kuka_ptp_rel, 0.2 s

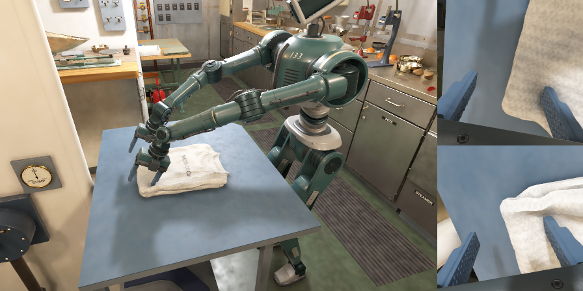R joints 77 4 -105 37 -108 45 -45, 708 -94 870, 52 1 -85, -85 0 -52, 76. L joints 83 2 -124 36 -90 39 138, 709 100 870, 52 0 -85, -85 -1 -52, 76. Torso joints 446. Base. Camera 652 917 1490, -24 -82 -52, -96 28 0

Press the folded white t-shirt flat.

R: PTP_REL {A1 -0.20, A2 -0.66, A3 -0.11, A4 -1.20, A5 -0.35, A6 -0.63, A7 -0.09}
L: PTP_REL {A1 -0.22, A2 -0.41, A3 -0.31, A4 -0.83, A5 -0.53, A6 -0.46, A7 0.83}
